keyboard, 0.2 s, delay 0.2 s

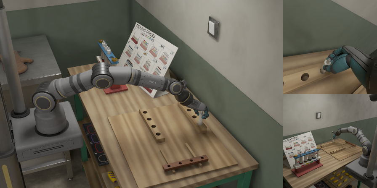R 273 989 1371, 20 91 36, 88 0 -48, 14, tips 13 27 105, 18 55 106, 3 53 105. Base. Camera 1085, 0 54 84, 100 0 0

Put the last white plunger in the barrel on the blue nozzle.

> a2 r22 w2 x13
